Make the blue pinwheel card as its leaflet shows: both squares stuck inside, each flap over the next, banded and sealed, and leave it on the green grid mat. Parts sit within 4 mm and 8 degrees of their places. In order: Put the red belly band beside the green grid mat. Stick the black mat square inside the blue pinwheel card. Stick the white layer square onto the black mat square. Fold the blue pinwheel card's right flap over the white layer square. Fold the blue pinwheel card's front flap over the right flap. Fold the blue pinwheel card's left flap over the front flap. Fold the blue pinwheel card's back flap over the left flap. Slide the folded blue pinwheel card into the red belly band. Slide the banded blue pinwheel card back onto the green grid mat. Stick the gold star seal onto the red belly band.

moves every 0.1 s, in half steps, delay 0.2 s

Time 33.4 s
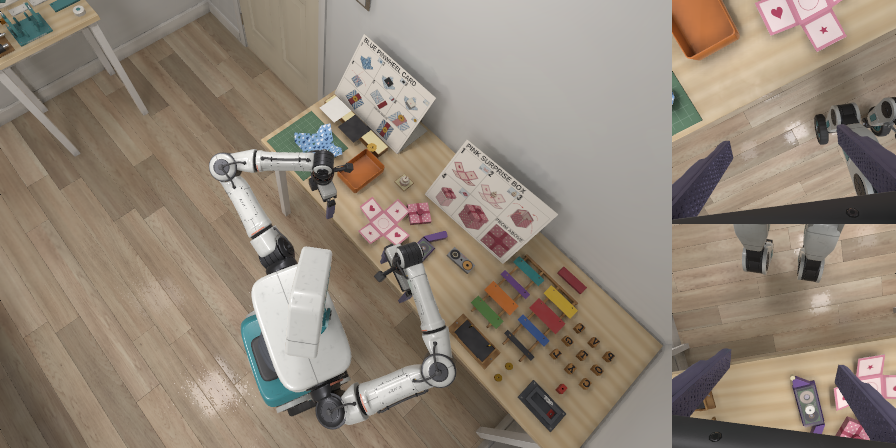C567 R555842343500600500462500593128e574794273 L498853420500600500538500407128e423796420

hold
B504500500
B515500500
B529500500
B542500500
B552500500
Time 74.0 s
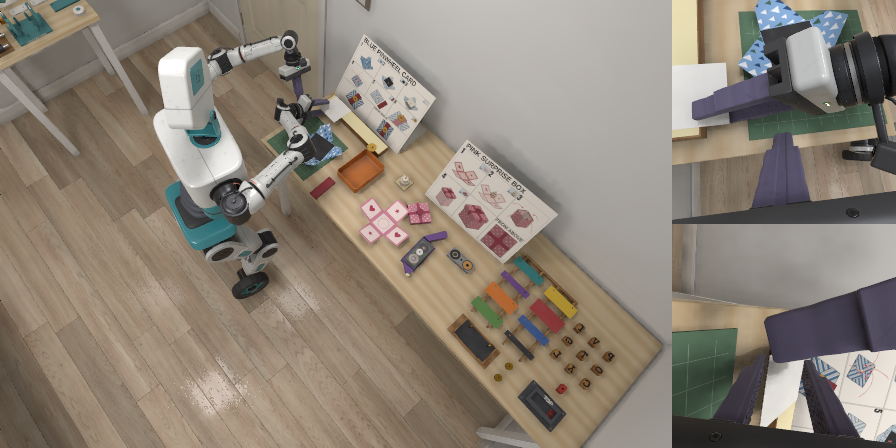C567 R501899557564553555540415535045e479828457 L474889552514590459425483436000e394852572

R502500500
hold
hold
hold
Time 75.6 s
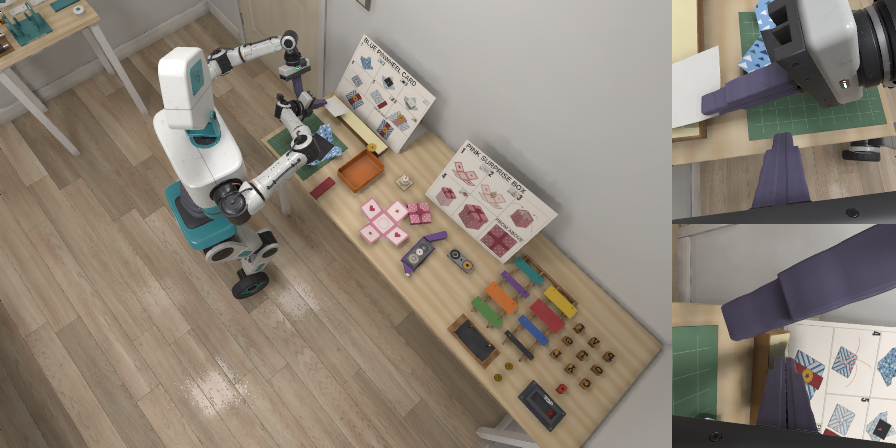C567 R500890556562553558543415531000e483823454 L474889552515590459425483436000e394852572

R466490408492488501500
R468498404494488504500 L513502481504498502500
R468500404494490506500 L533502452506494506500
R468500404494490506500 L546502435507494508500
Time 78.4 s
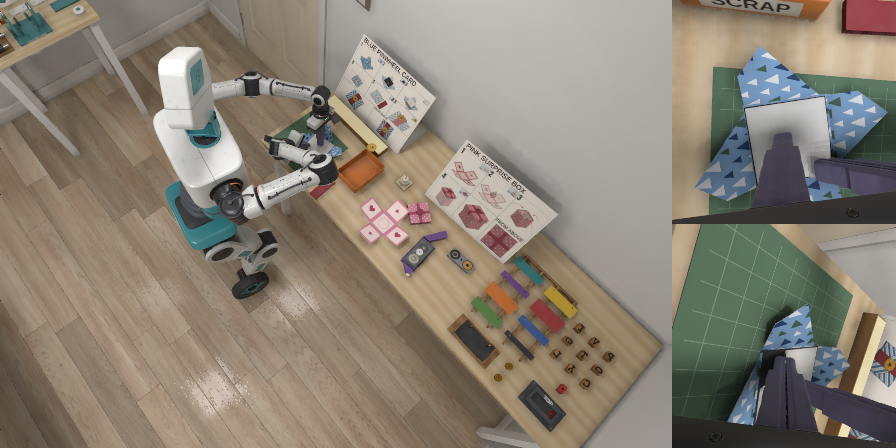C567 R482905509539575553546434560000e498812428 L496906511500599483440486421000e426854546

hold
hold
R500500500498500500514
R500500500498500500513
L500504500
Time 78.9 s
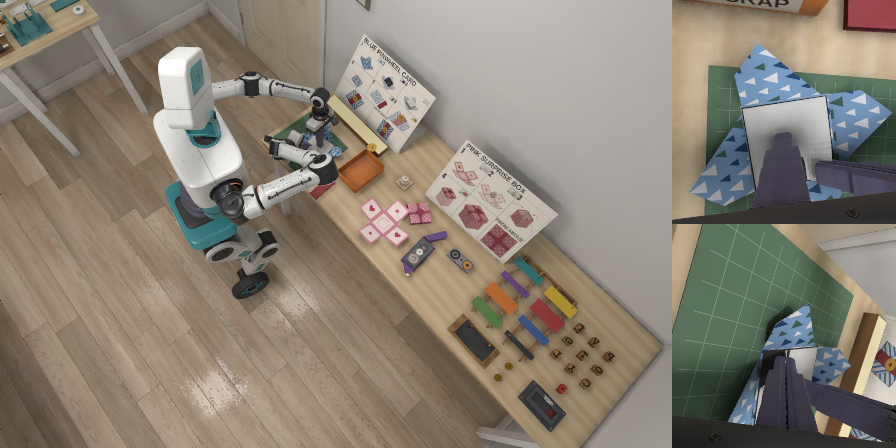C567 R482905509539575553546434560000e498812428 L495907511500599483439486422000e425854547

hold
R498494496
R487474483e499476492
R478458473e497464486
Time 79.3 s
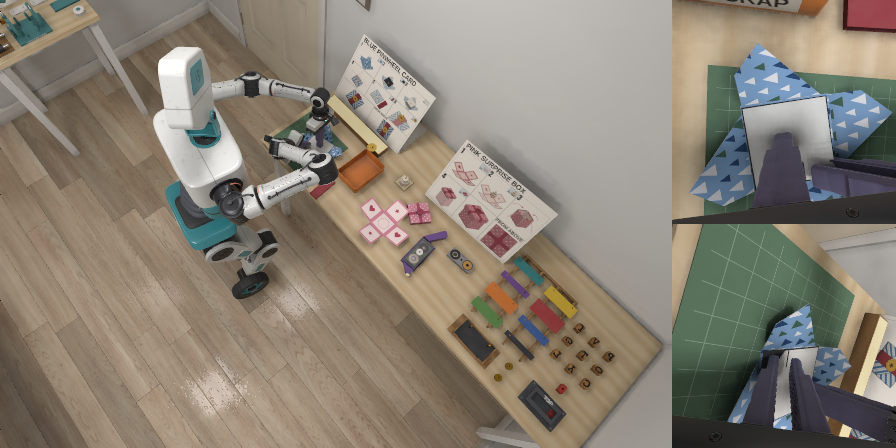C567 R482905509539576552546435560013e498812429 L495907511500598483440486422000e425854547

R485472481e499476490
R496494494
hold
hold
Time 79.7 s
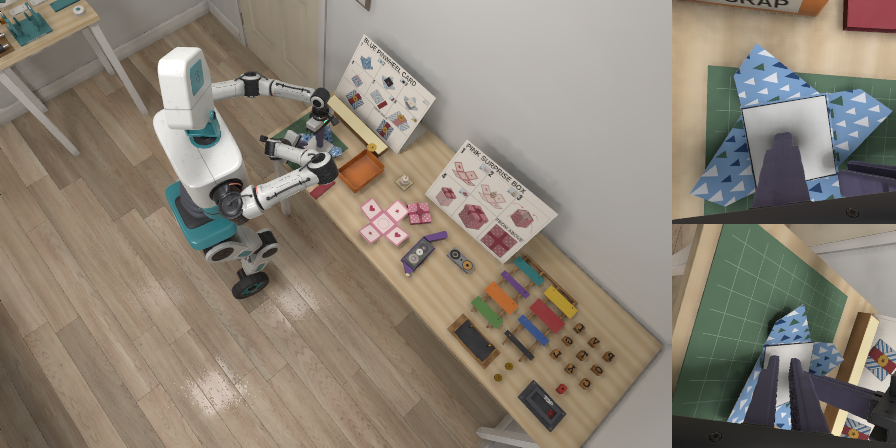C567 R479899505539575553546434560013e498807426 L495907511500598483440486422000e425854547

R500500500500500500487 L512472495498498496500
R506502502 L527446488496496494500
R534514506504500496500 L554444469497498492500
R559526512508500493500 L575460455497498490500
R547530513 L585476447499498490500
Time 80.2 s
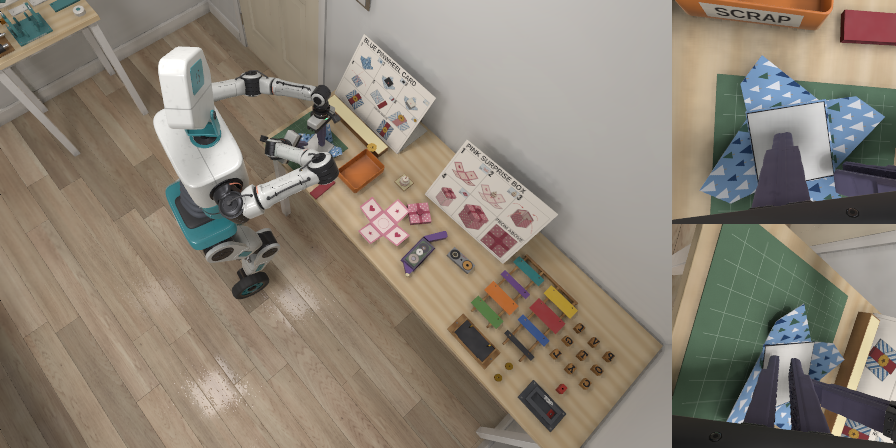C567 R479899505539575552546434560013e498807426 L498902509503598481440487421000e427852546

R519526511 L585486447499498488500
R504518506e499510508 L575496449499500488500
R500512502e498504508 L565510454501500488500
R500506500 L538542474501498490500
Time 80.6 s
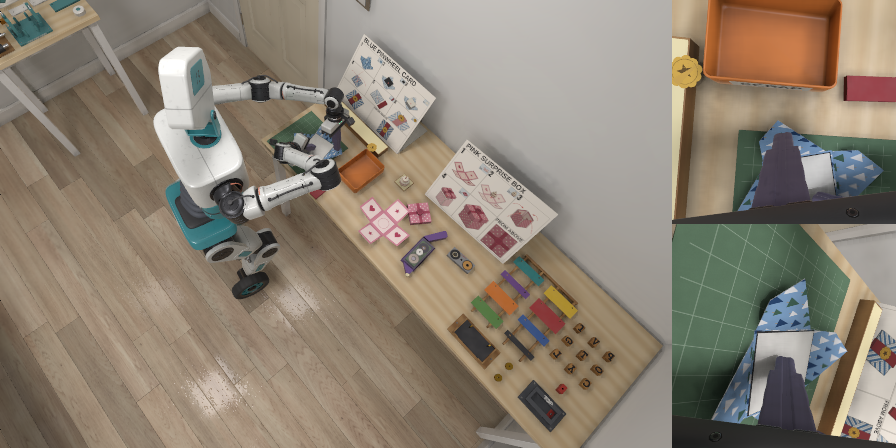C567 R488905508542572555544431558000e500813424 L516896498510597480440489420000e438843531

L510564497
L493540512
L485500513500500500500
L477476519500500504500
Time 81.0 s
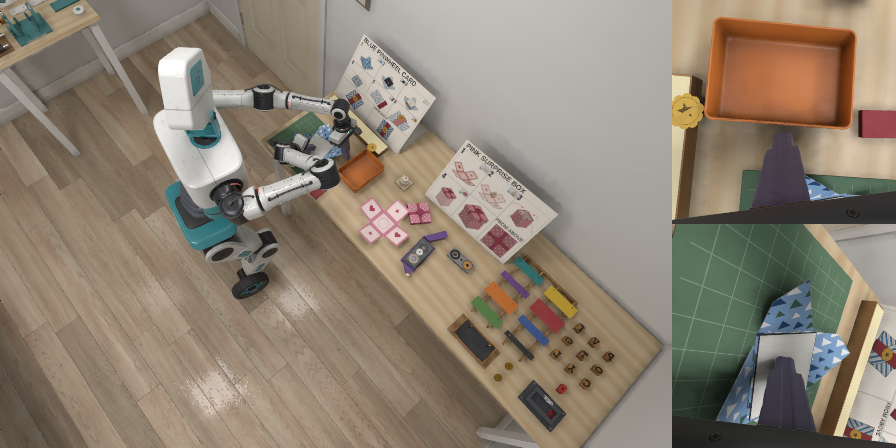C567 R488906508542572555543430557000e500814425 L524903493515597480440492420000e441844522

L470468524498500506500
L458472533498500508500
L447480543499500510500e477502555
L445496547499502510500
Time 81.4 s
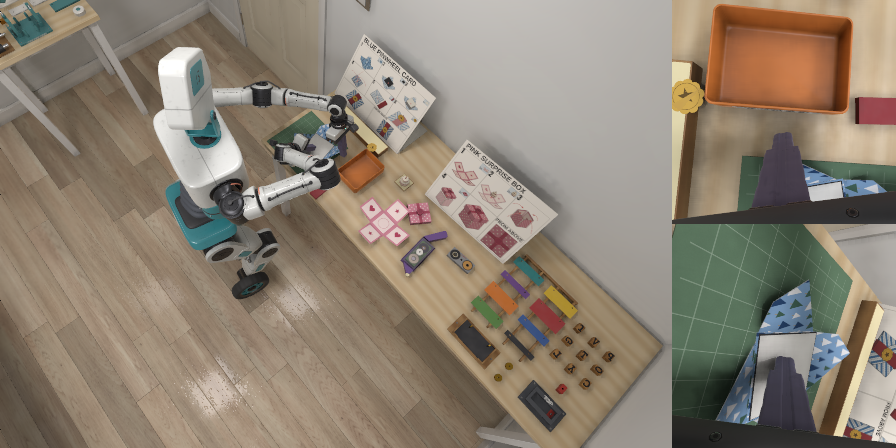C567 R488906508542572556543430557000e500814425 L520899496514597479440491420000e438845529

L445508547499502512500
L449520545497502516500
L459528540493502518500
L470532530
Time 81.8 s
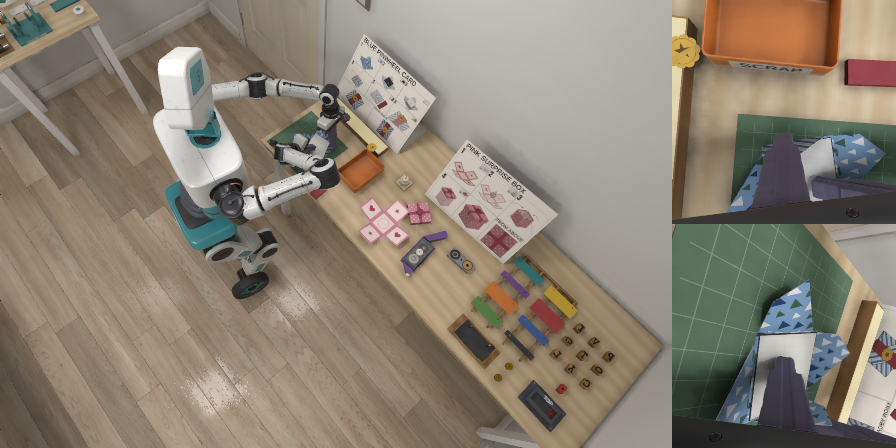C567 R488906508542572555543430557000e500814425 L508898506507597478441487421000e432848540

L479532523
L489528513500500502500
R498502496498500502500 L496524506
R483482479490500507500 L498514500
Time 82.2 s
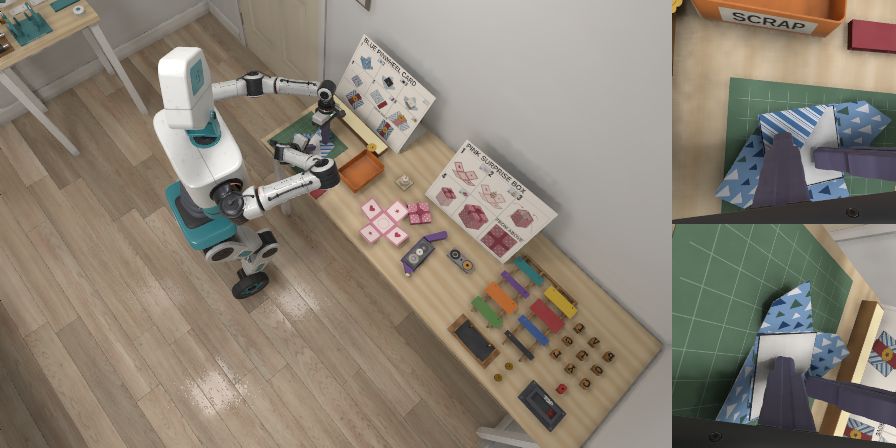C567 R488906508542572555543430557000e500814425 L501904513500597475441480422000e428851544

R467462458481500513500
R452460441479500517500
R441474424477500519500e490442473
R441490414477500517500e492456473 L500502500
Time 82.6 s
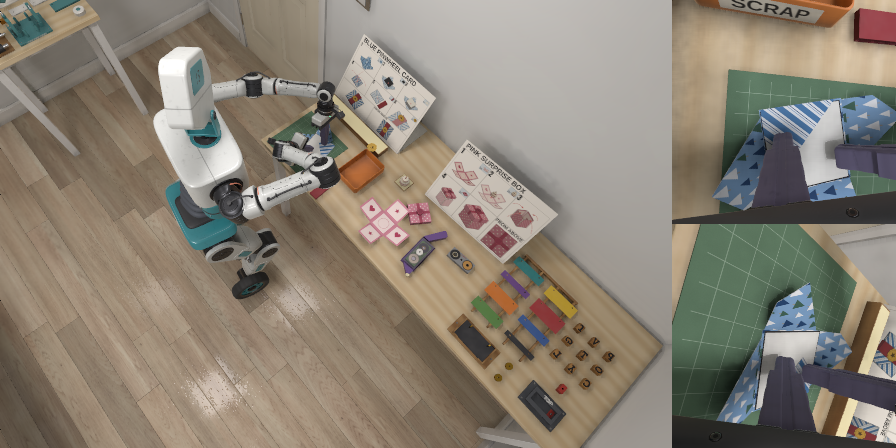C567 R485902504538578550547437562000e499807423 L500907513499597475441479422000e428853545

R451508413479500517500e498476470
R488530433483500513500
R520542461
R534524498500500500500
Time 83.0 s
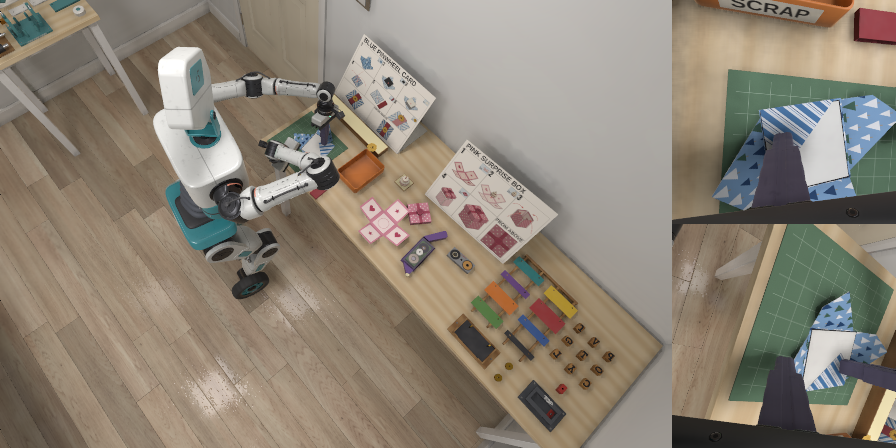C567 R473900486527589536554454571000e498798416 L500907513499597475441479422000e428853544

R532496526506500494500
R530478540513500491500
R529474544515500487500
R531480546515500489500e497502512
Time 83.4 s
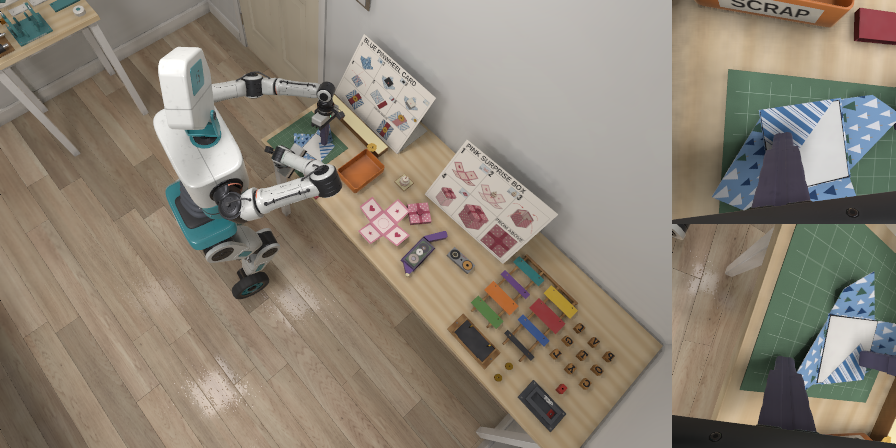C567 R479904484527590536554455572000e500801412 L500907513499597475441479422000e428853544

R529492552513500491500
R525506550513500491500
R521516543511500491500
R516522531506500494500
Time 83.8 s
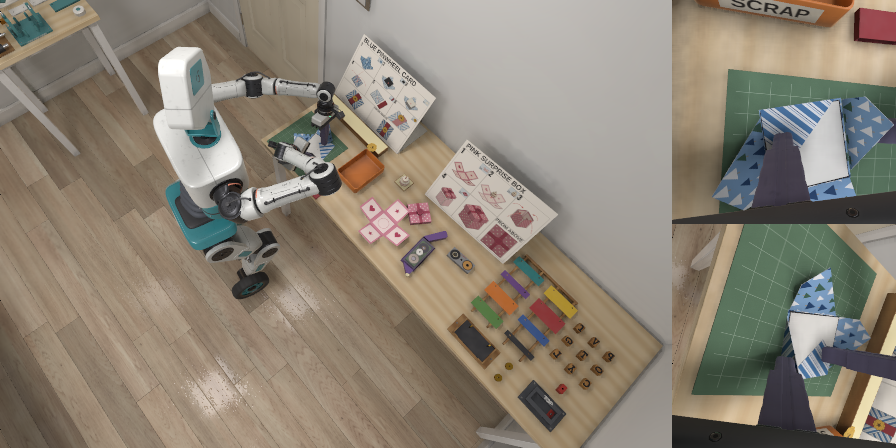C567 R485900494534583545550444566000e500802414 L500907513499597475441479422000e428853544

R513522519 L502496500
R507514508 L504470496502502504500
R502506502 L507444486501502508500
L501458458501502510500
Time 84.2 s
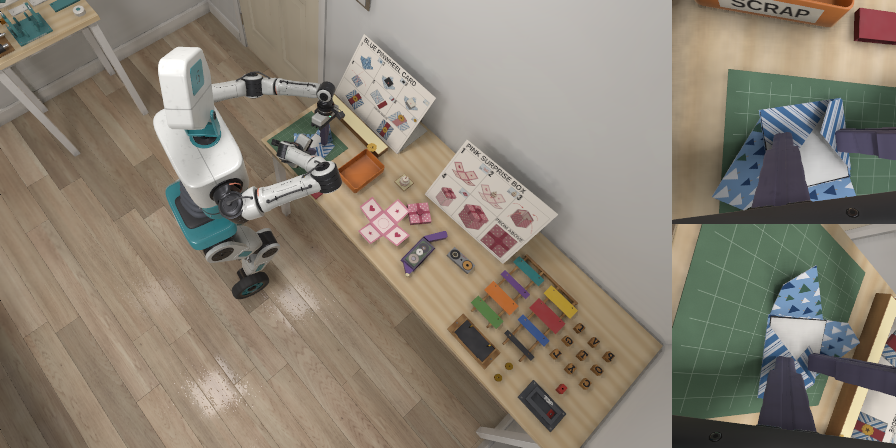C567 R489904502537579549547439563000e501808419 L500907513499597475442479422000e428853544

L492492437501502508500
R500500500 L491520453
R494498498 L493536482500500502500
R473482484e496484500 L496536496
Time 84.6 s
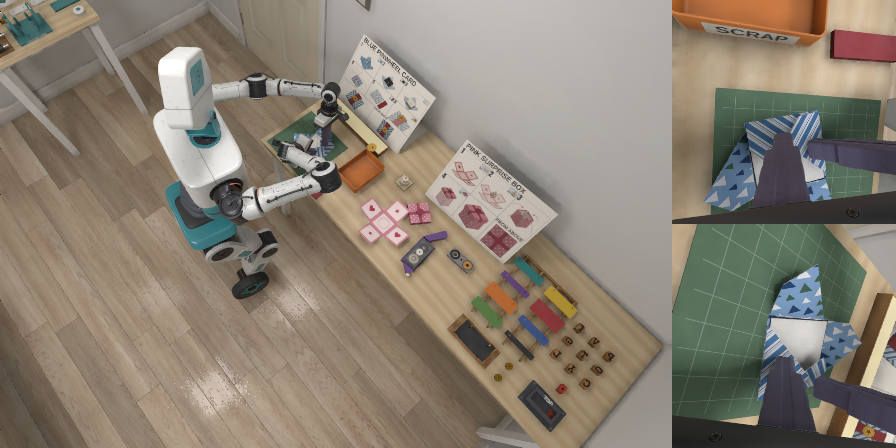C567 R489905502537579549547438563000e501809419 L500900505492597476442476422000e433848538

R456468473e494474500 L498528500
R467478480 L500512500
R488494493 L500506500
hold
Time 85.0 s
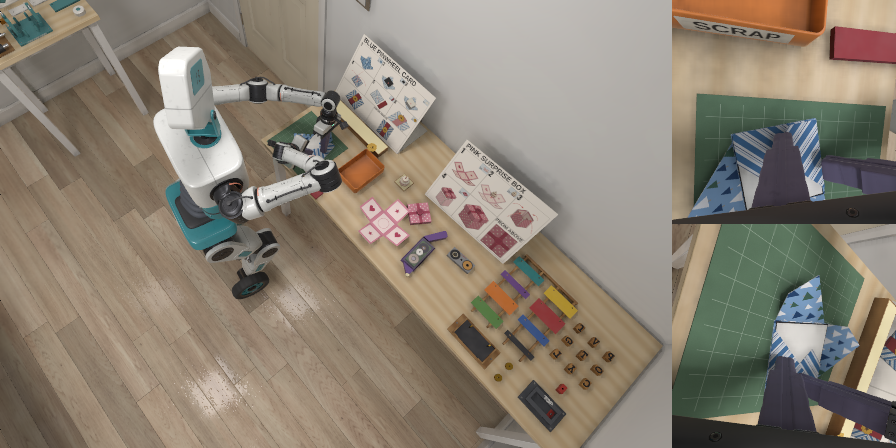C567 R484901499537579549547438563000e500806419 L499906503491597476442476422000e433851537

hold
R464492532496494504528
R428486562492490507500
R416492569488486507500e461484584
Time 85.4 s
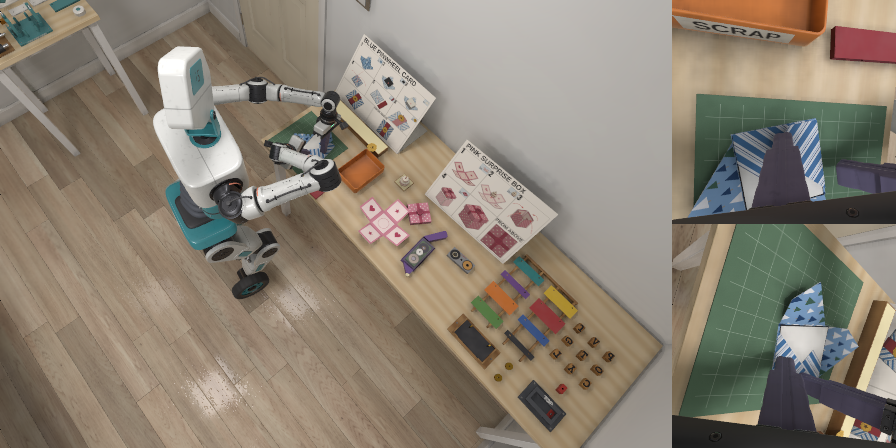C567 R482900498537579549547438563000e500805419 L499906503491597476442476422000e433851537

R420502565488484507500e459490578
R432514566492484507500e464506568
R448526565494486506500
R481528545496490504500 L500506500
